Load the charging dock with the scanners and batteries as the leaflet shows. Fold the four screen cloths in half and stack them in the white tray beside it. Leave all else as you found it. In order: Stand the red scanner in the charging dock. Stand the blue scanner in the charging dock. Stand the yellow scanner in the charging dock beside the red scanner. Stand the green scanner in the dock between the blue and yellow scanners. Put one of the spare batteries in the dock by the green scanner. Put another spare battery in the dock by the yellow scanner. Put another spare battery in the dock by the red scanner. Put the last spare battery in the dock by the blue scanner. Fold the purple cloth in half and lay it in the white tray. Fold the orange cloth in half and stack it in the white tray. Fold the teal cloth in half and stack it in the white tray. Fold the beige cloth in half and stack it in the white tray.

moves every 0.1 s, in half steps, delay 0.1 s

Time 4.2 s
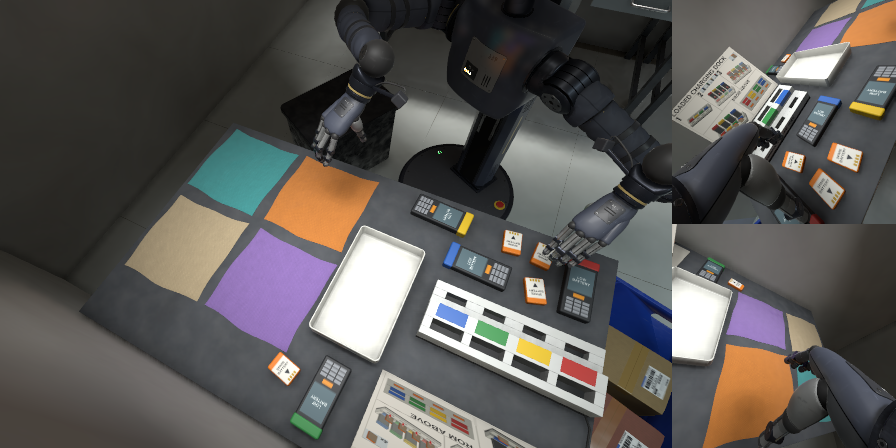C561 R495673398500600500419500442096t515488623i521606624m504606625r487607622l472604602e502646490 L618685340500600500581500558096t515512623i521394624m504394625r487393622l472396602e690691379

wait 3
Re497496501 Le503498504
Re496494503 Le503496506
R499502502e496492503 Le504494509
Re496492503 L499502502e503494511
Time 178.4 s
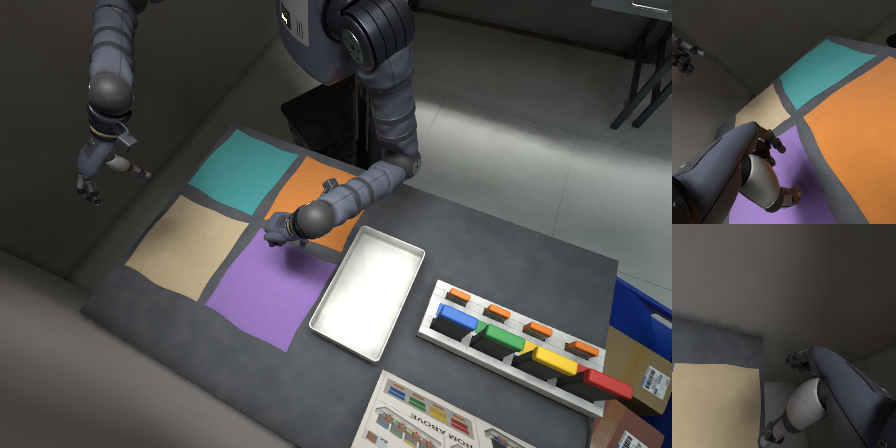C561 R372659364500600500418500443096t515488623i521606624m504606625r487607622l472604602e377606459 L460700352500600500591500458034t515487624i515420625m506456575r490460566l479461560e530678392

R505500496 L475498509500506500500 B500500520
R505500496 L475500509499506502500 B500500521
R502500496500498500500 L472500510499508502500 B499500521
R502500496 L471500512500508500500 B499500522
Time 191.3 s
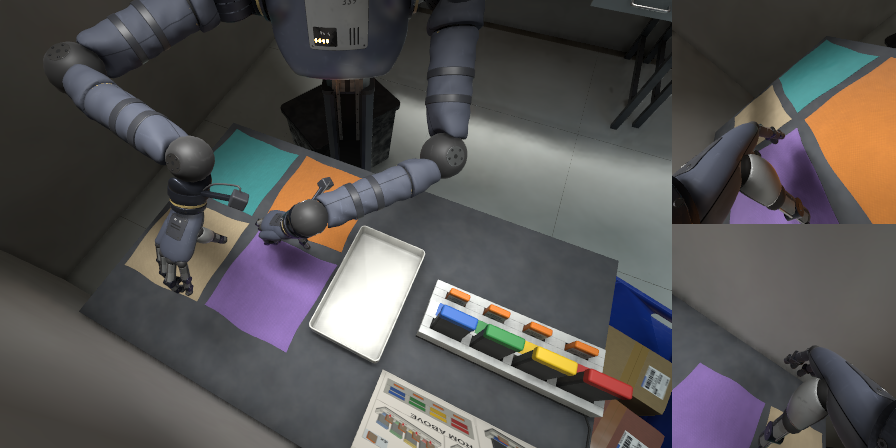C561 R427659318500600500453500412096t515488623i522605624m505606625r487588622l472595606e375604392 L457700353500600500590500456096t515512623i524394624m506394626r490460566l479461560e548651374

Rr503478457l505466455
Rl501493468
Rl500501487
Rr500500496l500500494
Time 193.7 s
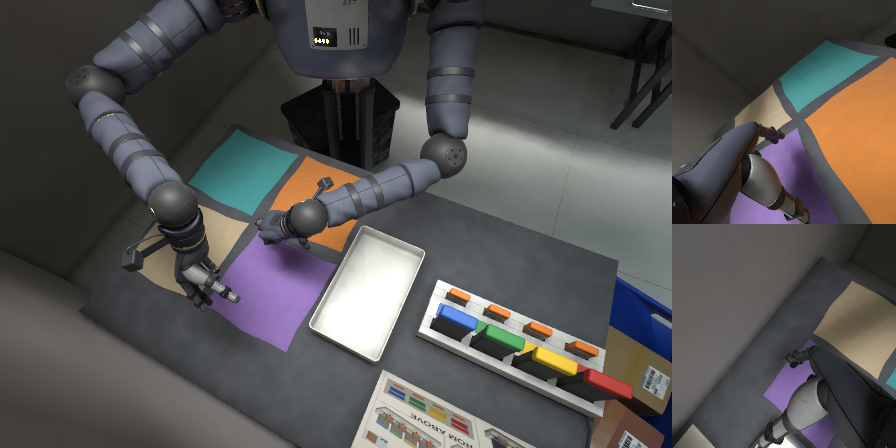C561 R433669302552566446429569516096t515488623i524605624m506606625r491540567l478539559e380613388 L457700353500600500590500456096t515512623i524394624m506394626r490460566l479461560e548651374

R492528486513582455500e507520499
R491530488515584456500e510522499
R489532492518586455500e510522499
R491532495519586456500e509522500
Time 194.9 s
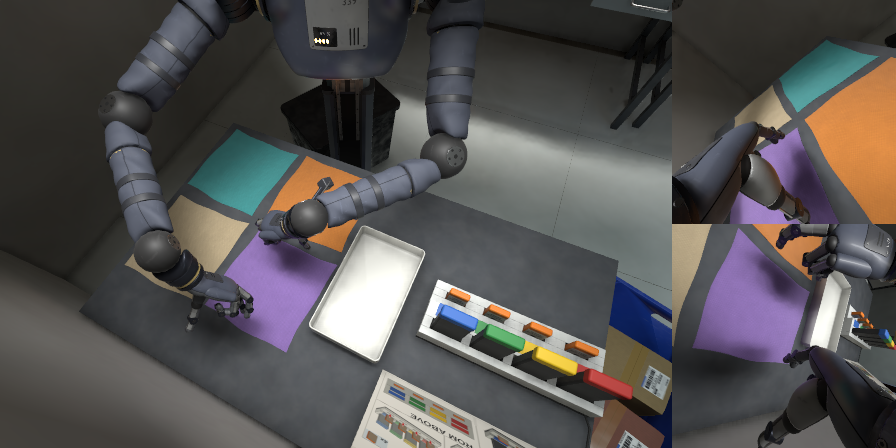C561 R427690299483581443584542535096t515488623i524605624m506606625r491540567l478539559e387627387 L457700353500600500590500456096t515512623i524394624m506394626r490460566l479461560e548652374

R507524508527562471500
R508522507526558473500
R509518505526554473500
R509516505524548477500
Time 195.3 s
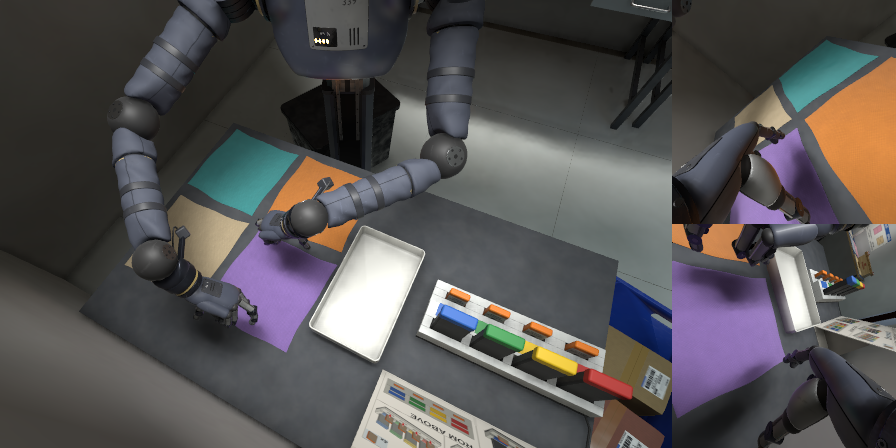C561 R428696302482594470598518497096t515488623i524605624m506606625r491540567l478539559e389631387 L457700353500600500590500456096t515512623i524394624m506394626r490460566l479461560e548652374

R507514504520544479500
R505510503518538480500
R505508503516532484500
R505508503514526487500
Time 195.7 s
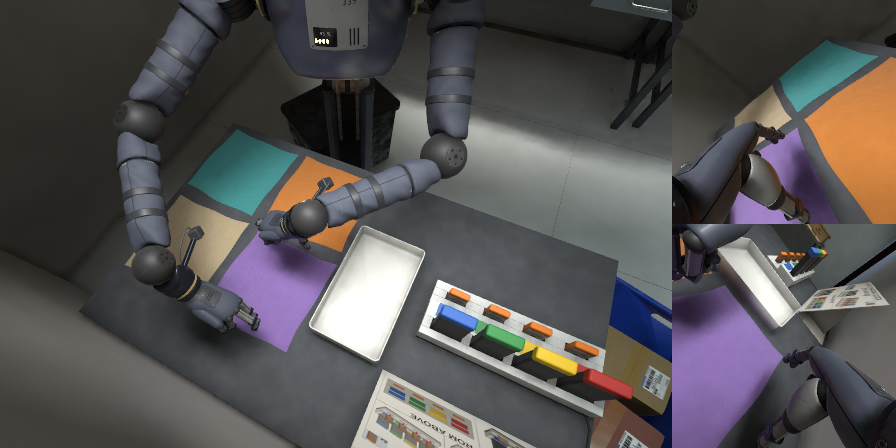C561 R430699304492599490594504467096t515488623i524605624m506606625r491540567l478539559e390634388 L457700353500600500590500456096t515512623i524394624m506394626r490460566l479461560e548652374

R504506500510520490500
R503504499508514493500
R502502501505508496500
hold
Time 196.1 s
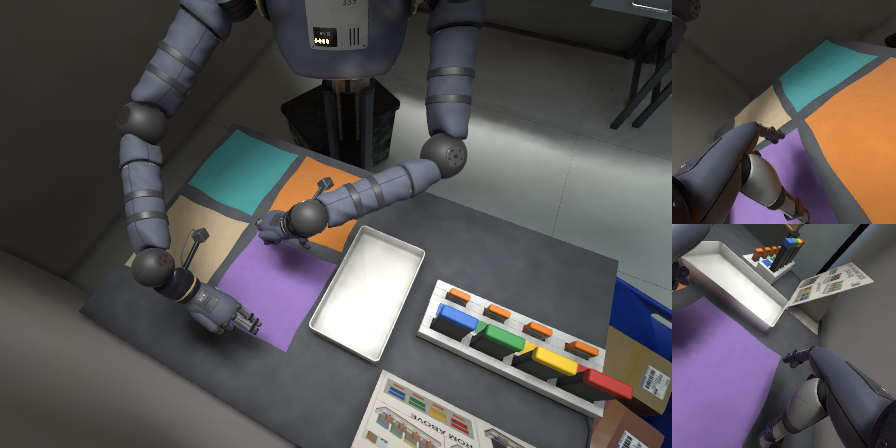C561 R431700304499600499588500452096t515488623i524605624m506606625r491540567l478539559e391635388 L457700353500600500590500456096t515512623i524394624m506394626r490460566l479461560e548652374

hold
hold
R500506500t500506501i500490501m500493500 L503506495500506500500t500494501i500507501m500507500
R500514500t500512501i500485501m500488500 L503514490500510500500t500489501i500512501m500512500
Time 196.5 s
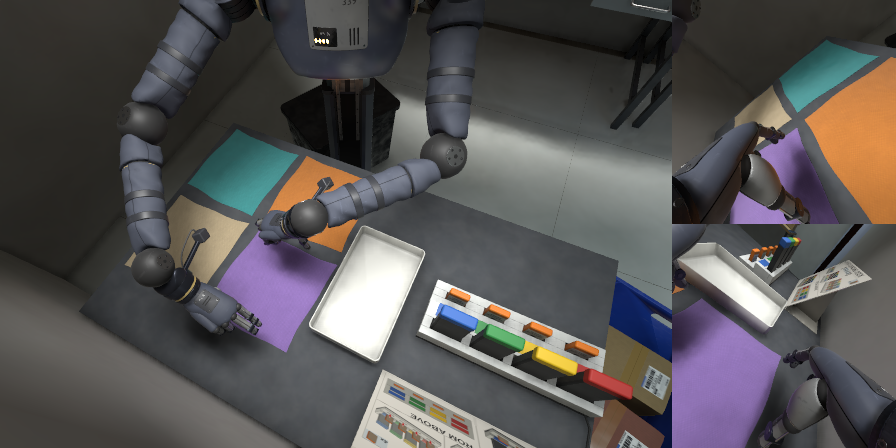C561 R431700304500600500587500451096t515488623i524605624m506606625r491540567l478539559e391635388 L457700353500600500590500456096t515512623i524395624m506394626r490460566l479461560e548652374

R500520500t500512501i500486500m500488500 L502518492502508501500t500486501i500513501m500511500
R500522500t500513500i500489500m500488500 L502522496t500487500i500511500m500511500
R502524501t500512500i500489500m500488500 L502524501t500488500i500511500m500511500
R502524501t500512500i500494500m500488500 L501526503t500494500i500510500m500512500
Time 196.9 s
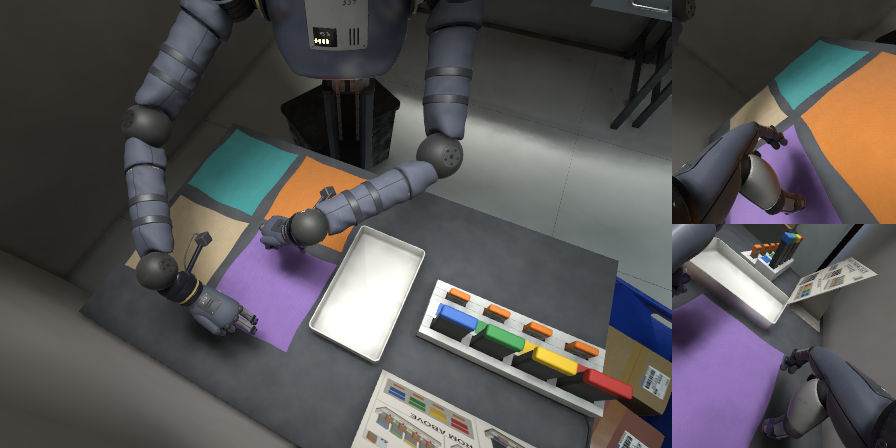C561 R431705304500600500587500451071t515503624i524587625m506591625r491540567l478539559e392637388 L458705351500600501587500451072t515496624i524411626m506408626r490460566l479461560e546652374

R500524500t500506500i500495500m500495500 L499526502t500493500i500503500m500506500
R500526500t500504500m500496500 L500526500t500495500i500504500m500505500
R500526500t500506500i500495500m500497500r500500499 L500524500t500496500i500501500m500501500l500500499
R500524500t500502500i500499500m500498500 L500524500t500492500i500505500m500504499r500499498l500500498
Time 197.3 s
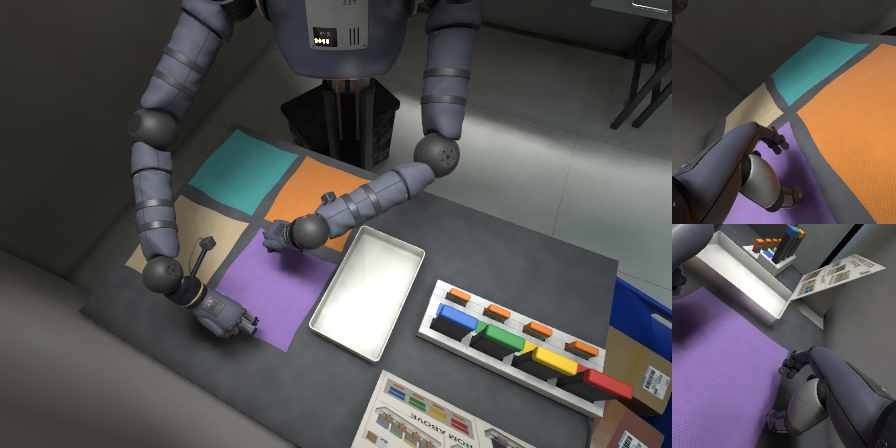C561 R431710304500600500587500451054t515512624i524581625m506582625r491540567l478539559e395639387 L458710352500600501587500451056t515488624i524418626m506418626r490460566l479461560e545653375

R500522500t500508499i500496499m500496499 L500522500t500498500i500501500m500502500r500499500l500500499
R502520501t500498500i500502500m501500500 L501520498t500492499i500505499m500506499r500500499l501500499
R500518500 L500518500t500503500i500499500m500500501r500500501l501500501
R500516500m500502500 L500516500m500499500
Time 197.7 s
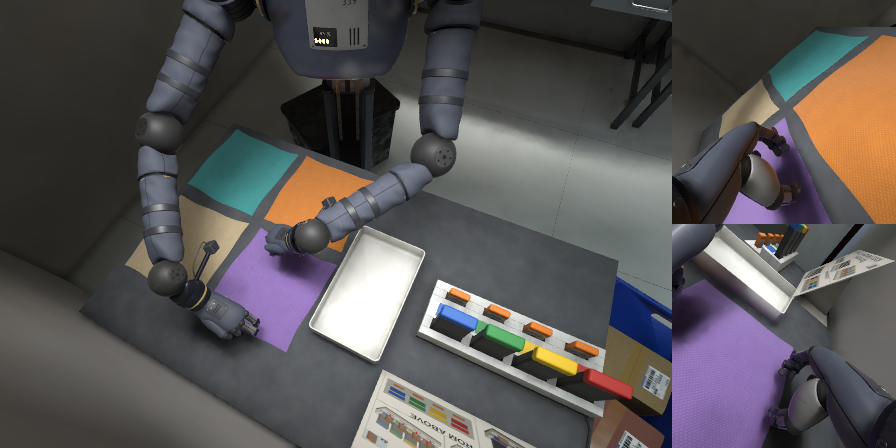C561 R431715304500600500587500452048t515516624i524579625m506579625r491540566l478539559e397641387 L458715351500600501587500451045t515482624i524422625m506422625r490460565l479461559e544655377

R500514500 L500514500l500500501
R500512500 L500512500
R500510500 L502510501
R500508500 L502508501
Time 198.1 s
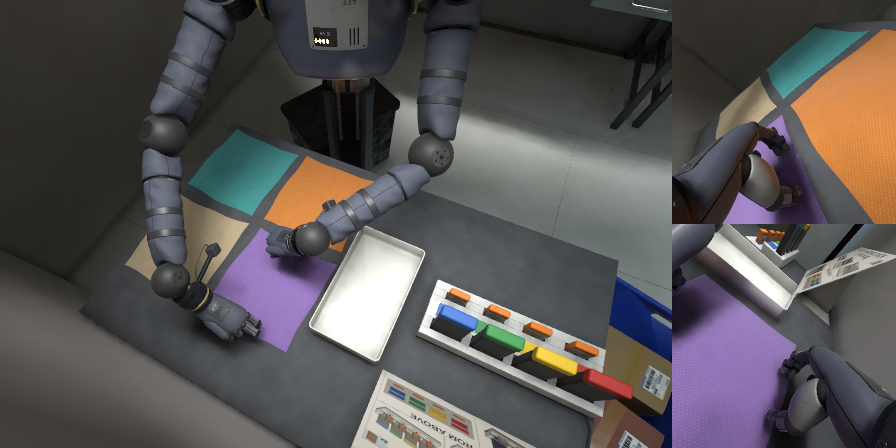C561 R431718304500600500587500451052t515513624i524580625m506581625r491540566l478539559e399642386 L458718351500600501587500451052t515486624i524420626m506420625r490460566l479461560e542655377

R502508501 L500508500
R502506501 L500506500
R500504500 L500504500
R500506500 L500504500
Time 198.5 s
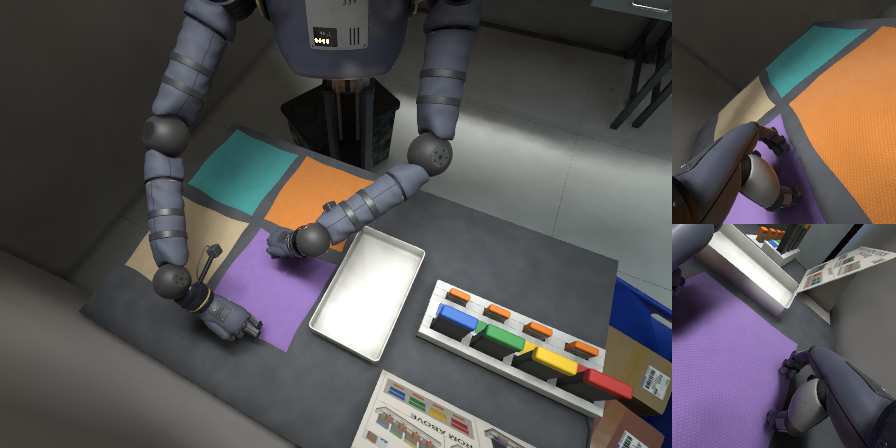C561 R431719304500600500587500451053t515513624i524580625m506581625r491540566l478539559e400643386 L458719352500600500587500451052t515487624i524420626m506420625r490460566l479461560e542656378

Rt500501500m500500501 L500504500
hold
R499506502 Li500499499
hold
Rt500505500i500496500m500496500 Lt500495500i500504500m500504500
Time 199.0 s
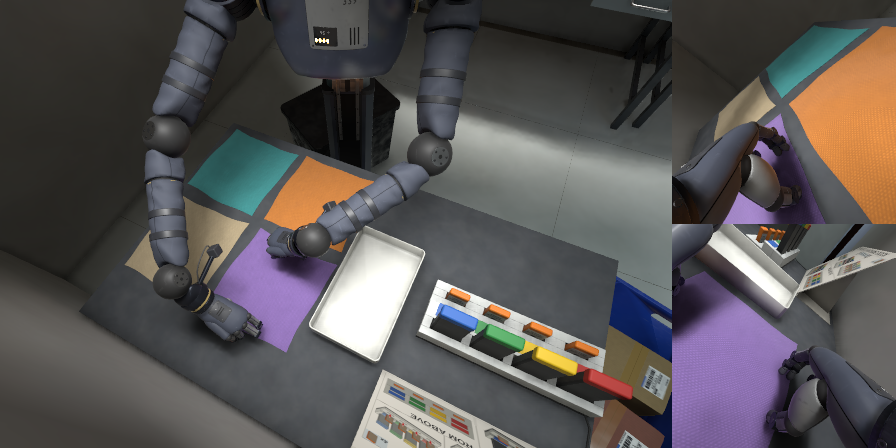C561 R432719304500600499587500451053t515512624i524580625m506580625r491540566l478539559e400643386 L458719352500600500587501451052t515487624i524420625m506420625r490460566l479461560e542656378

Rt500506500i500495500m500495500 Lm500505500
Ri500495500
Ri500495500m500495500 Lt500495500i500505500m500505500
Ri500495500m500495500 Lt500495500i500505500m500505500
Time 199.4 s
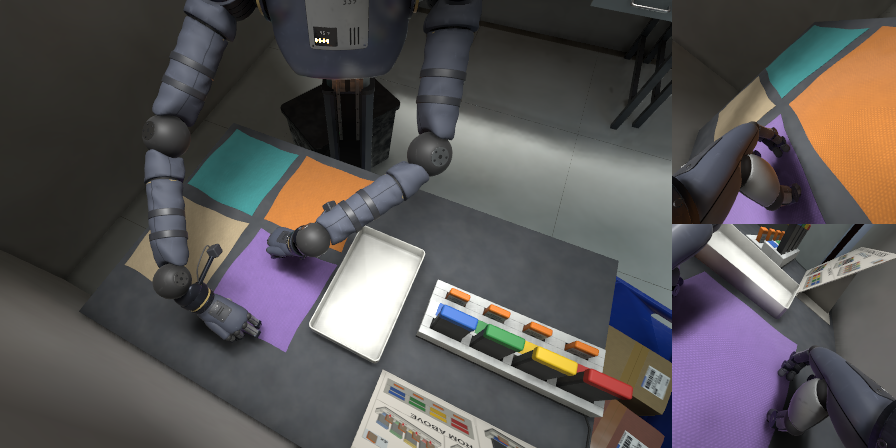C561 R432719304500600499587500451049t515514624i524576625m506578625r491540566l478539559e400643386 L458719352500600500587500451047t515485625i524423625m506423625r490460566l479461560e542656378

Rt500505500i500495500m500495500 Li500505500m500505500
Rt501500500i500495500m500494500 Lt500495500i500505500m500505500
Rt500499500i500495500 Lt500495500i500506500m500505500
Ri500495500m500499500 Lt500494500i500506500m500506500
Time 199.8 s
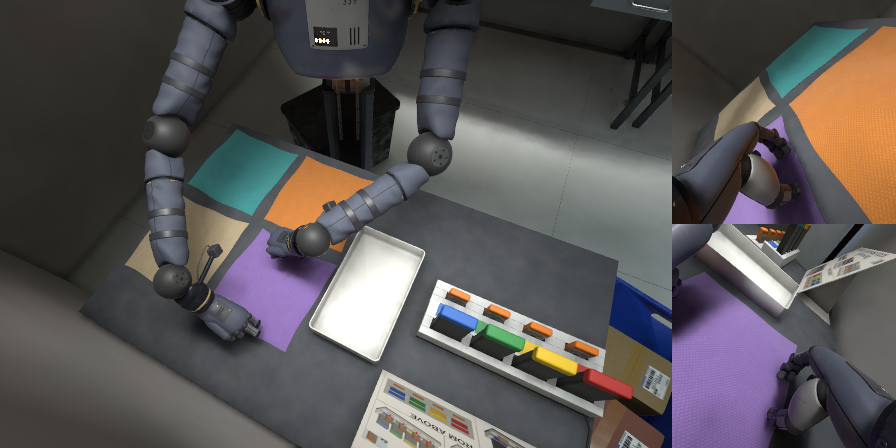C561 R432719304500600499587499451043t515515625i524570625m506577626r491540566l478539559e400643386 L458719352500600500587501451041t515482625i524427626m506427626r490460566l479461560e542656378

Ri500495500 Lt500494500i500506500m500506500
Ri500495500 Lt500493499i500507499m500506499
Ri500494500 Lt500493499i500507499m500507499
Ri500493500 Lt500493500i500506500
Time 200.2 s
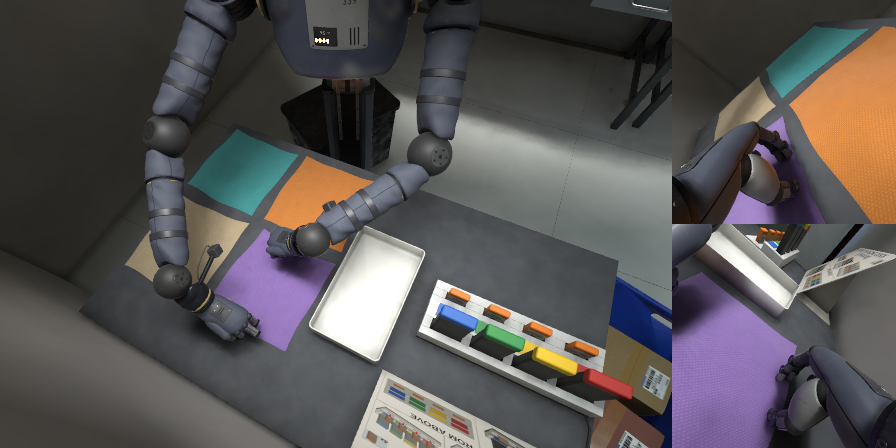C561 R432719304500600499587499451041t515515624i524566626m506576626r491540566l478539559e400643386 L457719352499600500587501451031t515478625i524433626m506432626r490460566l479461560e542656378

Rt500506500i499496499m500497499 Lt500494500i500505500m500505500
Rt501515498i499492497m500493498r499501498l501501499 Lt500494500i500505500m500505500
Rt502523496i498488496m500489497r500500497l501501497 L500506500t500492499i500506500m500505500
R495508502502500501500t502522495i498487496m500489497 Lt500496499i500505500m500505500
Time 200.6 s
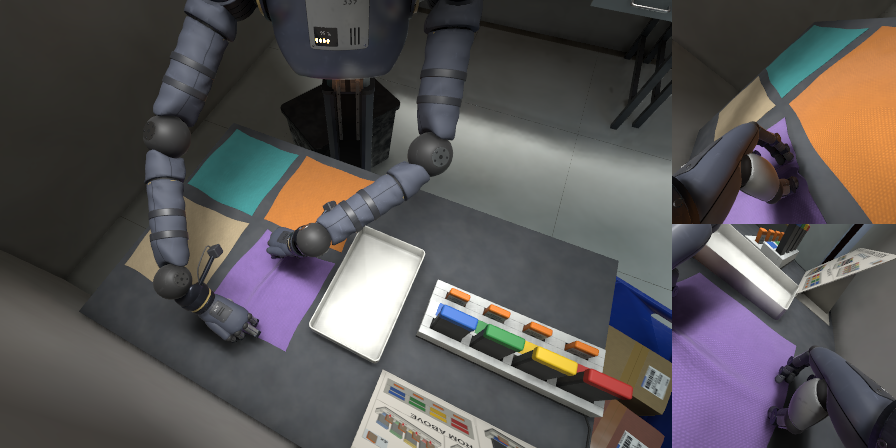C561 R432719304501600499587499451034t515519624i524563626m506573625r490540565l479539559e401643386 L458719352500600500587500452022t515475625i524440625m506438625r490460566l479461560e542656378

Rt502519495i499491497m500492498r500500497l501500497 Li500505500m500505500
Rt501512497i499494499m500494499r500500497l500500498 L500506500500500500500i500506500m500505500
R500502500t501509498i499494499m500495500l500500498 Li500505500m500505500
Ri499494499r500500497l500500498 Li500506499m500505500
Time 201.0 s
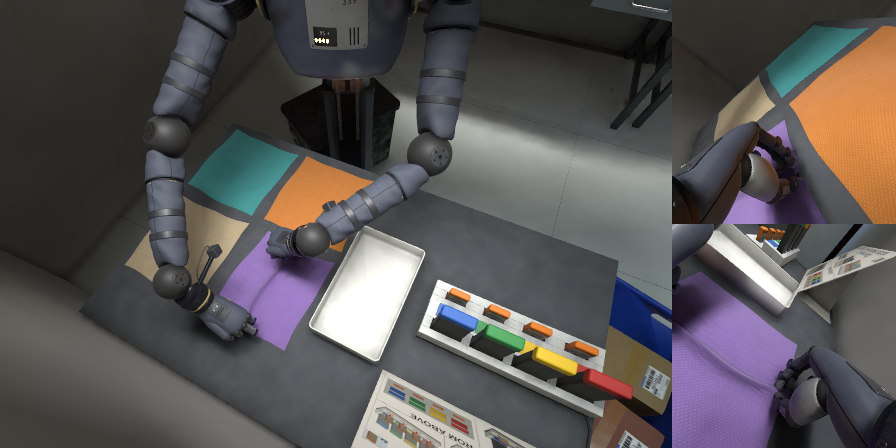C561 R431719304500600500587500451005t516536621i522552623m506561622r490540562l479540555e401643386 L458719352500600500587500451015t515475625i524446626m506444625r490460566l479461560e542656378

Rt501510497i499492498m500496500l500501498 L503506499i499506499m500506500
Rt501511496i499491497m500496499r500501497l500501498 Lm500506500
Ri498490497m500495499l500501498 Lm500506500
Rt501509497i498490497 Lt502487497i499504498m499504497r500500499l500500499
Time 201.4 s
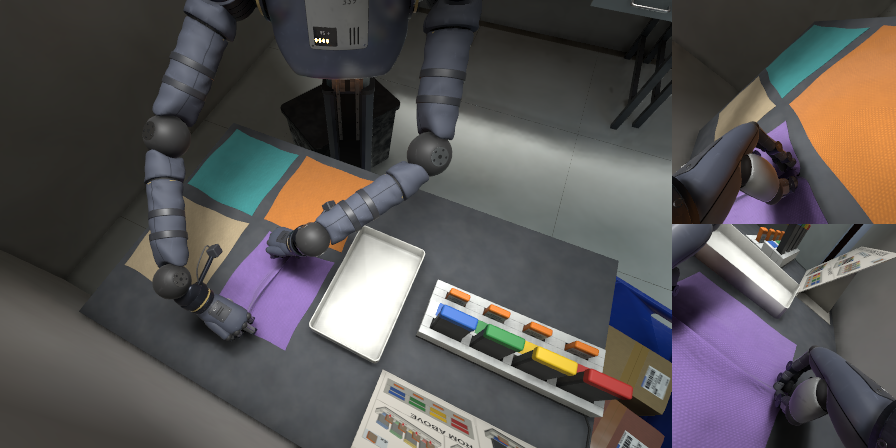C561 R431719304500600500587500451000t516541620i523550624m506556622r490540559l479540553e401643386 L457719352500600500587500451010t514475625i524452625m507449626r490460566l479461560e542656378

Rt502507498m500497500r499501499l500501499 Lt503479495i498507497m499508495r500500497l500500497
Rt503509498i498491497m500497500l500501499 Lt503474492i497508496m498510493l501500497
Rt503510497i498491496m499497499r499501499 Lm499509495r500500497
Ri497490496m499496499r500501499 Lr500500497l501499497
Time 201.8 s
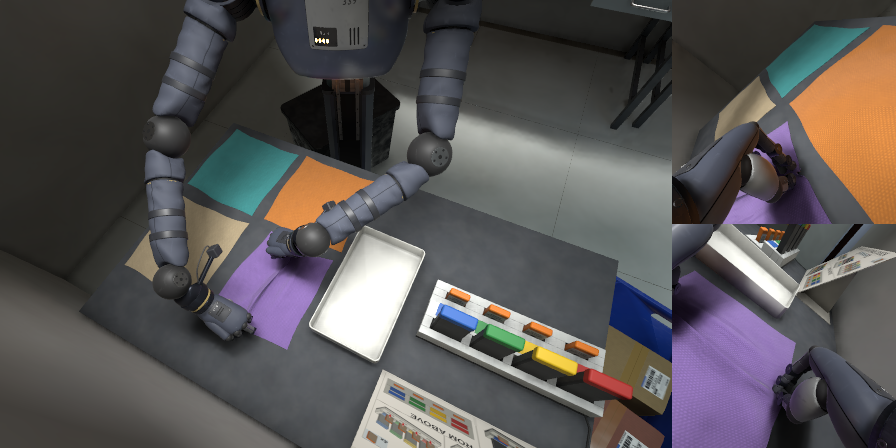C561 R431719304500600500587500451000t514543620i523547624m506553622r490541557l478542551e401643386 L457719351500600500587500451000t513469624i523456624m505453624r490460563l479461557e542656378

Rt503511496
Rm500496499r500501499 Li498509496r500500497
Rt504512496 Lt504478493m498507497r500500497l500500498
Rt502498503i502501500m501501503r500498510l501497509 Ll500500498
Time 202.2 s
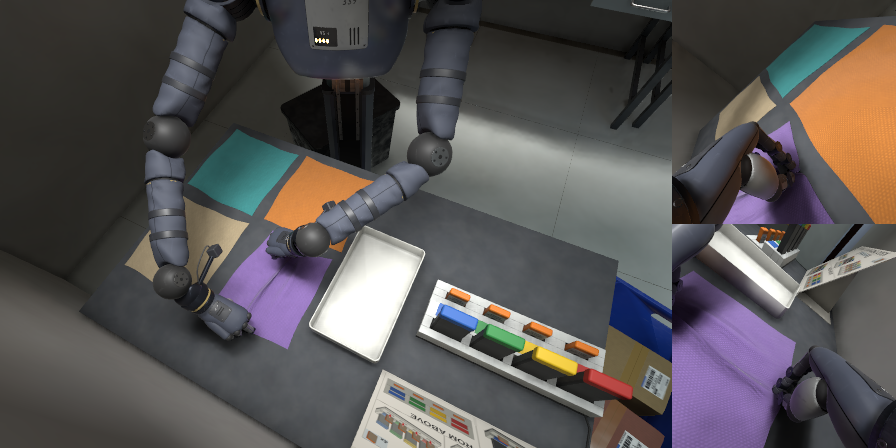C561 R432719304500600500587500451000t513542621i522546624m505551622r490542556l478542551e401643386 L457719351499600500587500452000t513467624i523454624m507454623r490460560l479460554e542656378

Rm501500503 Lt504477492i496506497m498509496r500499497l500500498
Rt502499502m501499502 Ll500499498
Rt502502501m500497501 Li496506497
R500502500m500496500 L500500500500500500500r499499499
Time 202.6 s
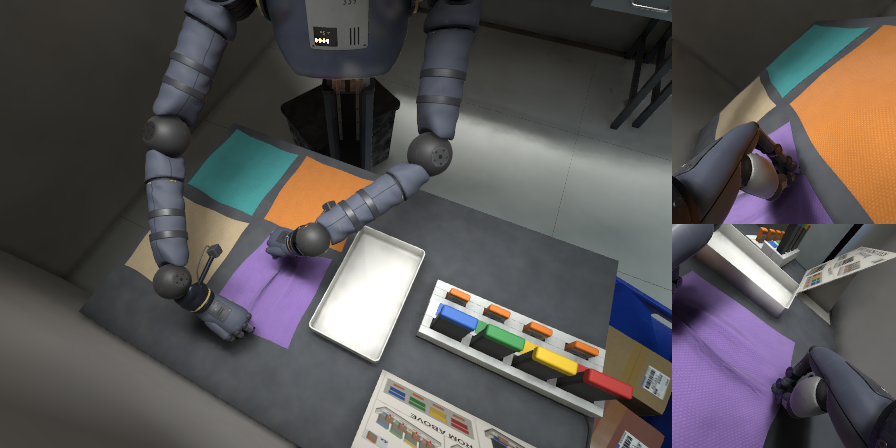C561 R432719304500600500587500451000t514541624i524546624m506551625r490540565l479539559e401643386 L457719351499600500587500452000t513467624i524457623m507454624r491459557l479460552e542656378

Rt501503500m500496500 Ll500499499
Rt501505500 Lr499498499
Rt501506500
R497504501
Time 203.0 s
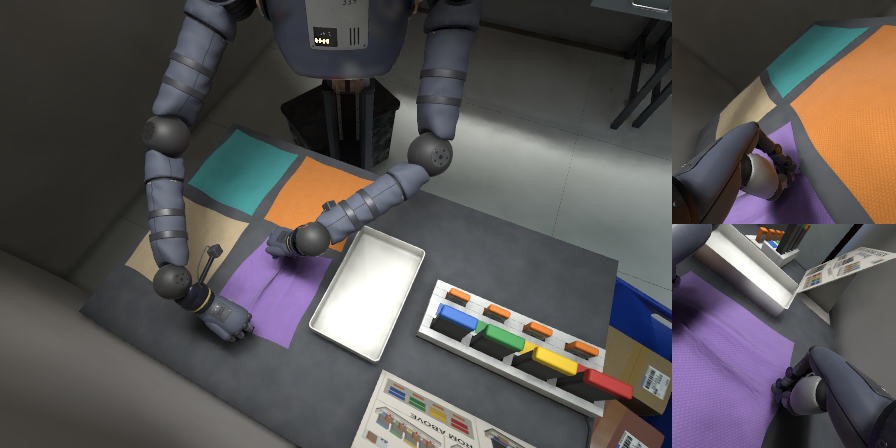C561 R432719304500600500587500451000t514541625i524546624m507549626r490540566l479539560e400643386 L457719351499600500587500452000t513467624i523456623m507455624r490458556l478458551e542656378

R497502501t501508497i499498499m499495498l500500499
R497498501t502518494i497494498m499491496r500500497l500500498 L501496498
R499494502t503525490i496491496m498487493l501500497 L500490500
R500486500t503525490i496491496r500500497 L500484500
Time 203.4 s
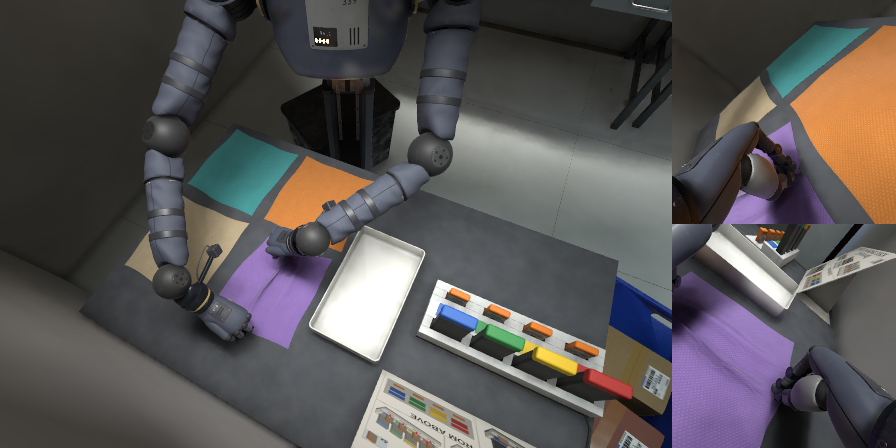C561 R432719304500600500587500451000t514542625i524546624m507549627r490540565l479539559e400642386 L457718351500600500587500451000t513467624i523456623m507455624r490457556l478458550e542656378

R500478500r500500497l501501497 L500480500
R500474500r500500497 L500476500
R500478500r500500497l500500498 L500478500
R500486500i497489495r500500497l500500498 L500486500
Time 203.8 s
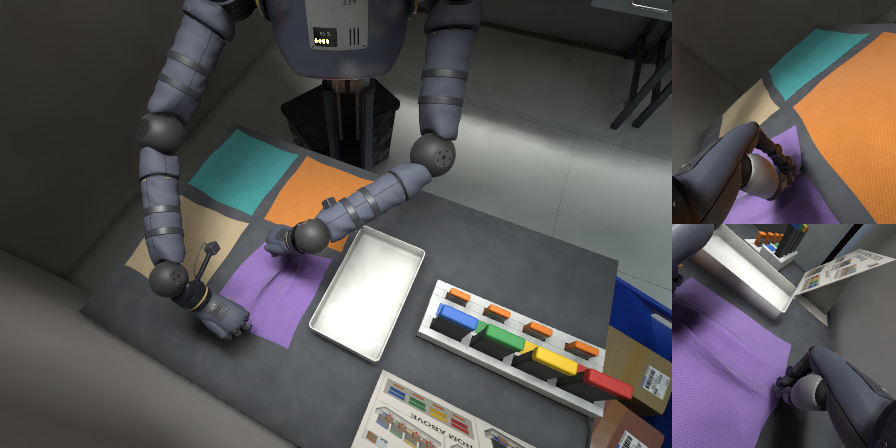C561 R431715304500600500587500451000t514544625i523548625m507550627r490540561l479540555e398641386 L457714351499600500588500452000t513467624i523457623m507455624r490457556l478458550e544655377

Rt501500499i501501500m499501498l500500498
Rt501499499i500503500r500501500l500501500 L500500500
Ri498503501r500501504l500500503
Rt501510496i498497499m500494497r500501502l500500502
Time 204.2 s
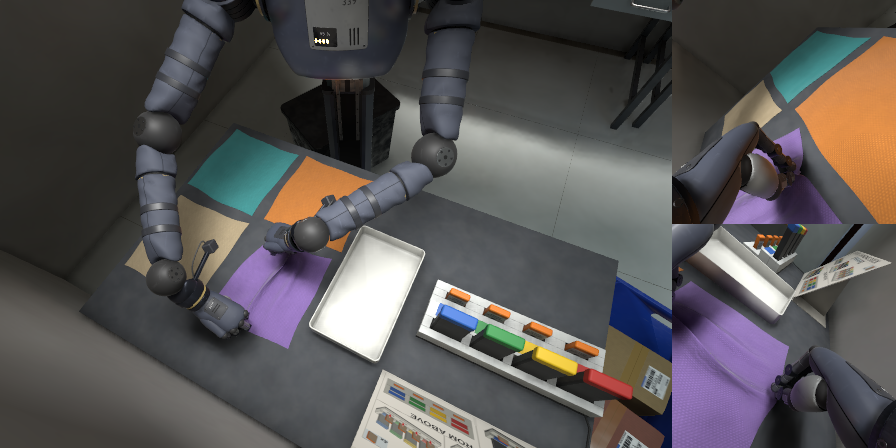C561 R431713304500600500587500451000t515543625i525549625m506551626r490540559l479540553e397640387 L457713351499600500587500452000t513467624i522457623m507455624r490457556l478458550e544654376

Rr500500498l500500498
R502500501498498499500t501505499i500501500m500499499r500500498l500500498
R502502501499496497500t500488501i502514501m500512500r500500501l501500501
R502502501t500474501i500526501m501524501r500500502l501498503
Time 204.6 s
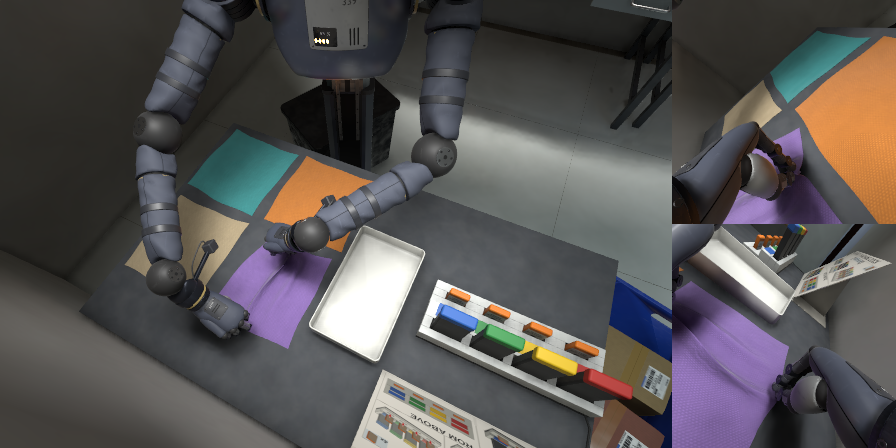C561 R432713304500600500588499452000t515544624i524550626m507551626r490541559l478540554e397640387 L457713351499600500587500452000t513467624i522457623m507455624r490457556l478458550e544654376

R503502499t501475501i500526500m501527501r500499506l500499505
R504502502t500479500i499517499m500518500l500500504
R504504502t500489499i499508499m499508499
R502506501
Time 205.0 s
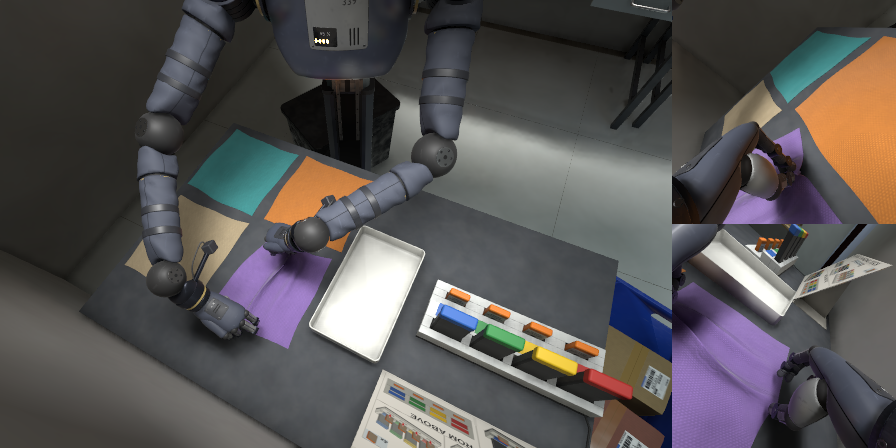C561 R432714304501600500588499453043t515519625i524577626m507578626r490540565l479539558e397641386 L457713351499600500587500452000t513467624i522457623m507455624r490457556l478458550e544654376

R502504501
R502504501m500501500
R502504501
R502506501
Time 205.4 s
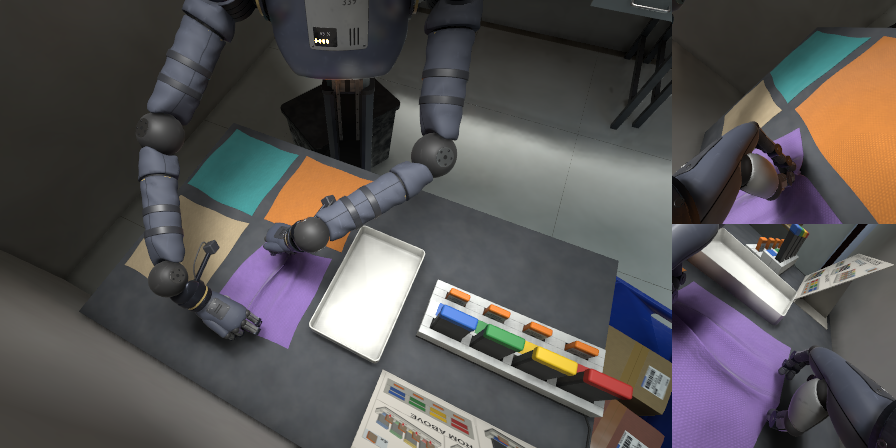C561 R432715304501600500588499453052t515513624i524580626m506580625r490540566l479539559e398641386 L457713351499600500587500452000t513467624i522457623m507455624r490457556l478458550e544654376

R502504501
R502504501
R500506500
R500508500
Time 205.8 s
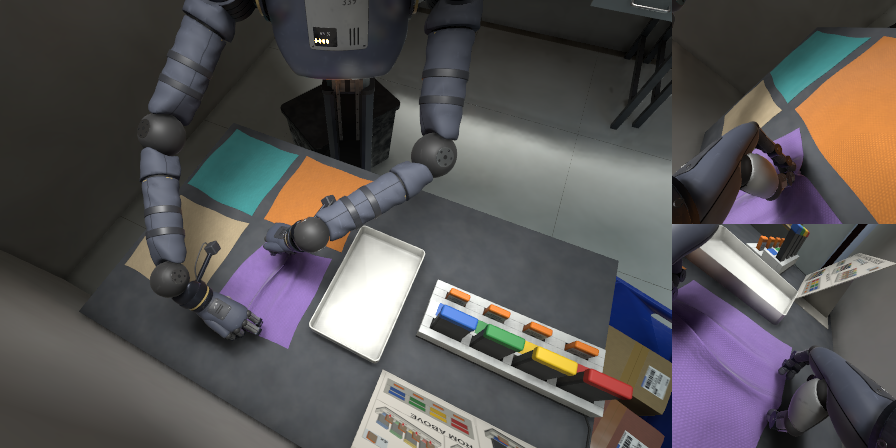C561 R433716304501600500588499453052t515513624i524580626m506580626r490540566l479539559e398641386 L457713351499600500587500452000t513467624i522457623m507455624r490457556l478458550e544654376

R500508500
R500510500
R500510500
R502508501
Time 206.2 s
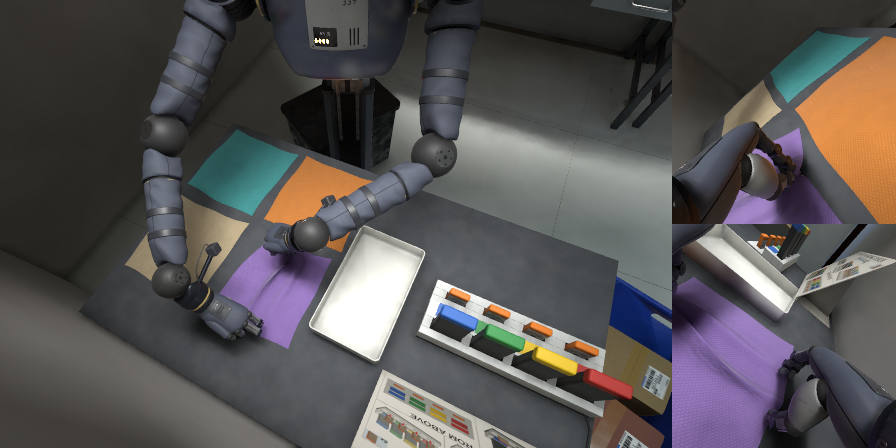C561 R433717304501600500588499453052t515513624i524580626m506580626r490540566l479539559e400642386 L457713351499600500587500452000t513467624i522457623m507455624r490457556l478458550e544654376

R500508500
R500508500
R500506500
R500508500
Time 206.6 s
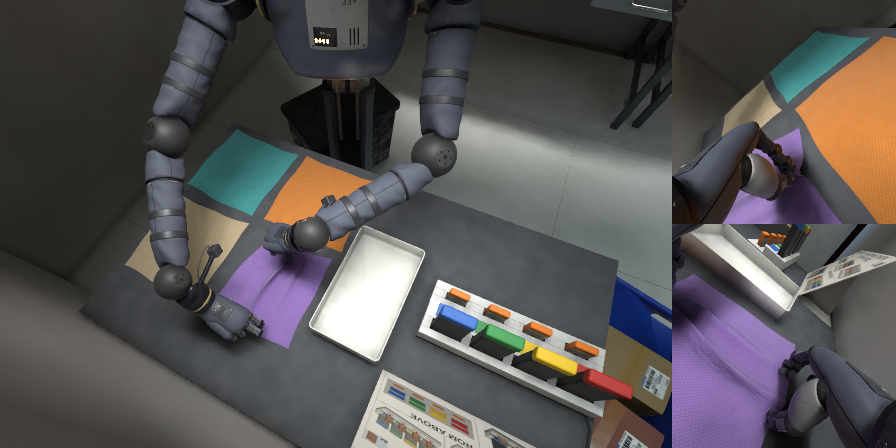C561 R433719304501600500588499453052t515513624i524580626m506580625r490540566l479539559e401643386 L457713351499600500587500452000t513467624i522457623m507455624r490457556l478458550e544654376

Rt500501500
R499508502
hold
hold
Rt500506500i500495500m500495500
